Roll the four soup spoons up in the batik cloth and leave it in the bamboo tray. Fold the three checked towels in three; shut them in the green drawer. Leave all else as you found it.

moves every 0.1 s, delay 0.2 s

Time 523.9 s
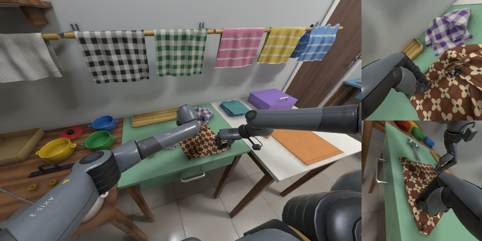C540 R556631352487599506409486540000t516543622i524551625m506549623r486543557e614532281 L505627379500600500520500402000t514465624i523454623m506448624r486457557e447578289 E483540

hold
R500504499
hold
hold
hold
hold
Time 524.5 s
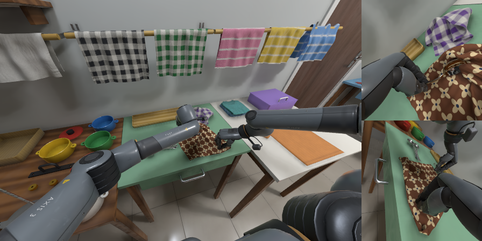C540 R556631352487599506409486540000t516543622i524551625m506549623r486543557e614532281 L505627379500600500520500402000t515464625i523454623m506448624r486457557e447578289 E483540

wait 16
Lt510468486m500515491
hold
hold
hold
hold
hold
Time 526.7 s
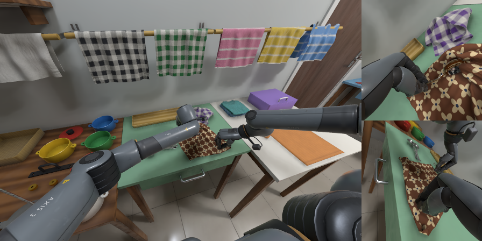C540 R556631352487599506409486540000t516543622i524551625m506549623r486543557e614532281 L505627379500600500520500402000t515465625i523454623m506448623r486457557e447578289 E483540

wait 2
L499500502
L498500502
L497499503
L495499503
L495498504
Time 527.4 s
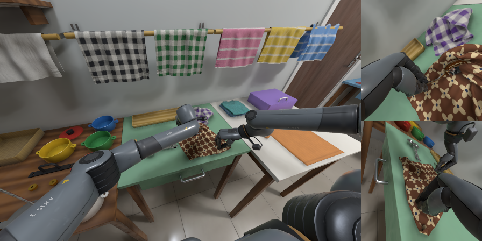C540 R556631352487599506409486540000t516543622i524551625m506549623r486543557e614532281 L505627380500600500520500402000t515465625i523454623m506448623r486457557e447578289 E483540

L495499504
L495498504
L495498504
L495499504
R501505499 L495499504
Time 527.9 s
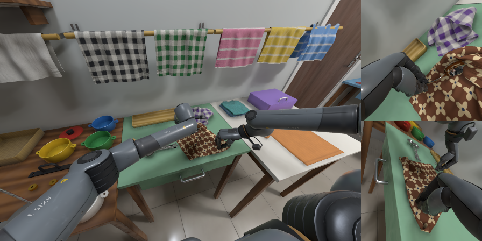C540 R556631352487599506409486540000t516543622i524551625m506549623r486543557e614532281 L503626381500600500520500402000t515465625i523454623m506448623r486457557e446577290 E483540

L495499503t509467486i499512494
hold
L498500502
hold
hold
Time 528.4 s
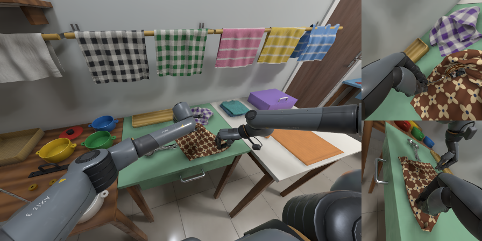C540 R556631353487599506409486540000t516544622i524551625m506549623r486543557e614532281 L501626382500600500520500402000t515465625i523454623m506448623r486457557e445577290 E483540

hold
hold
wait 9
L499500502
L498500502
L497500503
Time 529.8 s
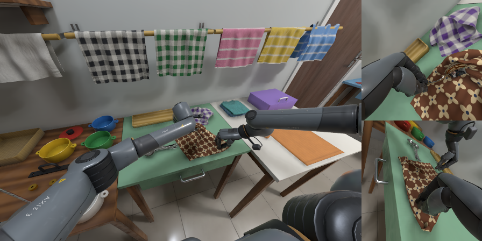C540 R556631353487599506409486540000t516544622i524551625m506549623r486543557e614532281 L501626382500600500520500402000t515465625i523454623m506448623r486457557e445577290 E483540

L496500503
L496499504t510467486i499511495
L496499504
L496499504
L496499504
